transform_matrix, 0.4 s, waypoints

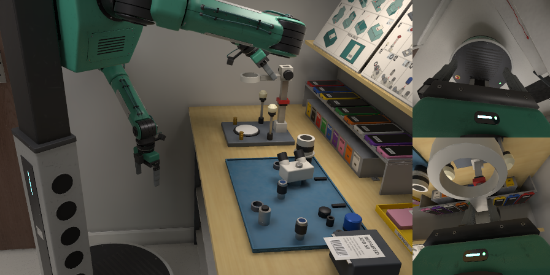R 680 -210 1050, 51 -39 -77, 60 80 -1, 30. L 269 46 652, 0 0 -100, 0 -100 0, 110. Base. Camera -518 -1132 1494, 62 66 -43, 73 -68 2
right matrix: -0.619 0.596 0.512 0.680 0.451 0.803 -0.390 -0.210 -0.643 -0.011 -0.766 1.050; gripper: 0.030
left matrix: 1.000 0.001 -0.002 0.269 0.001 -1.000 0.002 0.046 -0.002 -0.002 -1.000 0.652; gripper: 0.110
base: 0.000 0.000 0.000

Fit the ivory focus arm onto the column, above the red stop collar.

right matrix: -0.617 0.596 0.513 0.679 0.450 0.803 -0.391 -0.210 -0.645 -0.010 -0.764 1.018; gripper: 0.000
left matrix: 1.000 0.001 -0.003 0.269 0.001 -1.000 0.001 0.046 -0.003 -0.001 -1.000 0.652
